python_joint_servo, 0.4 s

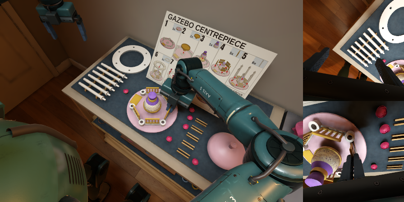R joints 94 26 -107 85 -74 76 51, 472 -91 79, -16 9 -98, 7 -99 -10, 4. L joints 102 68 -89 100 -83 101 -117, 439 364 229, 0 -1 -100, 50 -86 1, 110. Torso joints 371. Base. Camera 168 -213 647, 43 30 -85, 57 -82 0
right.servo_j([1.636, 0.452, -1.864, 1.492, -1.295, 1.323, 0.897])
right.gripper.move(0.004)
left.servo_j([1.783, 1.186, -1.548, 1.751, -1.447, 1.766, -2.035])
left.gripper.move(0.110)
torso.move(0.371)
base.move(0.000, 0.000, 0.000)

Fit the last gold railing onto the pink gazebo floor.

right.servo_j([1.629, 0.466, -1.863, 1.494, -1.298, 1.317, 0.877])
right.gripper.move(0.000)
